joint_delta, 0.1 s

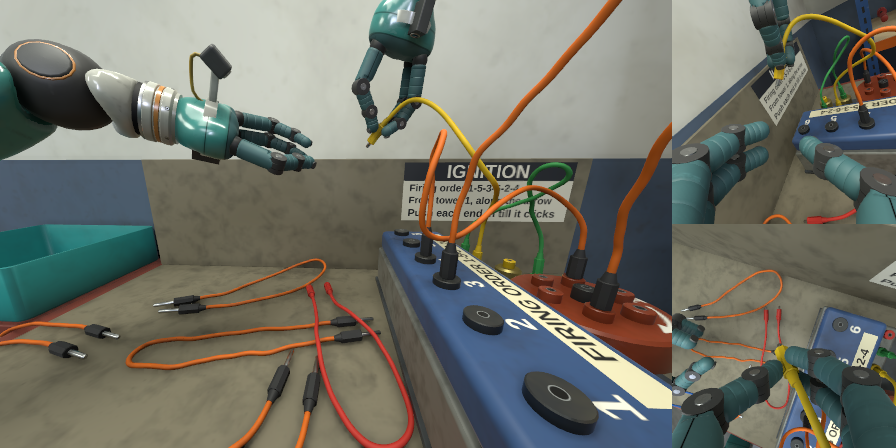R joints 112 53 -71 80 -76 87 -50, 559 -98 1140, 19 20 -96, 24 -96 -15, 1, tips 0 -8 145, 12 9 147, -12 11 147. L joints 54 45 -24 106 89 -44 37, 542 18 1095, 37 -90 -22, -84 -23 -49, 24, tips 0 21 146, 12 -20 147, -12 -20 147. Torso joints 470. Base. Head -4 13. Camera 201 -7 1072, 97 -7 -23, -7 -100 0

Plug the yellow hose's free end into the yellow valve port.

R508496489412507576374499t500515493i500482491m500484492 L573576460464517353610499t500500500i500500500 B500500500
